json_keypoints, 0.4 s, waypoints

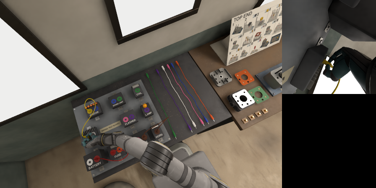R 521 421 63, 85 42 -32, -43 90 5, 0, tips 14 30 90, 15 48 92, 6 37 53. Base. Camera 282 130 901, 35 -11 -93, -45 -89 -6
{"arm": {"points": [418.8, 370.9, 101.1, 525.1, 412.2, 62.4, 516.6, 430.3, 63.3], "thumb": [14.1, 30.3, 89.6], "index": [15.3, 48.0, 91.6], "middle": [5.7, 37.3, 53.4]}, "base": [0.0, 0.0, 0.000]}

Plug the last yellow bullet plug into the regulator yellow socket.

{"arm": {"points": [418.9, 368.8, 87.1, 525.2, 409.7, 47.7, 516.6, 427.8, 48.5], "thumb": [19.3, 53.3, 73.6], "index": [21.5, 25.0, 72.7], "middle": [5.7, 38.2, 52.4]}, "base": [0.0, -0.2, 0.000]}
